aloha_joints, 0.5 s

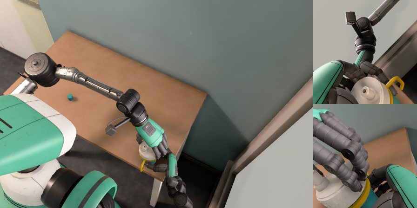R joints -48 44 55 135 131 -48 5, 361 -259 887, 3 93 -37, 100 -3 1, 57, tips 16 8 125, 21 81 125, 4 80 125, -13 77 121, -28 77 109. L joints 119 -3 -86 87 111 -58 -12, 358 -250 954, 0 0 -100, 19 98 0, 68, tips 18 -7 125, 21 -91 125, 3 -90 126, -12 -83 121, -28 -86 109. Torso joints 140. Base. Camera 39 -400 1856, 47 20 -86, 48 -88 5
[2.084, -0.049, -1.496, 1.512, 1.941, -1.009, -0.216, 0.71, 0.018, -0.007, 0.125, 0.021, -0.091, 0.125, 0.003, -0.090, 0.126, -0.012, -0.083, 0.121, -0.028, -0.086, 0.109, -0.842, 0.774, 0.954, 2.358, 2.279, -0.833, 0.094, 0.60, 0.016, 0.008, 0.125, 0.021, 0.081, 0.125, 0.004, 0.080, 0.125, -0.013, 0.077, 0.121, -0.028, 0.077, 0.109, 0.140, 0.000, 0.000, 0.000]

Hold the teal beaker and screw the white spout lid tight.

[2.098, -0.043, -1.499, 1.525, 1.929, -1.000, -0.171, 0.88, 0.017, 0.004, 0.125, 0.021, -0.100, 0.125, 0.003, -0.100, 0.126, -0.012, -0.095, 0.121, -0.028, -0.097, 0.106, -0.836, 0.782, 0.952, 2.350, 2.287, -0.845, 0.089, 0.44, 0.013, 0.028, 0.123, 0.020, 0.071, 0.124, 0.005, 0.074, 0.124, -0.012, 0.076, 0.121, -0.028, 0.077, 0.109, 0.140, 0.000, 0.000, 0.000]
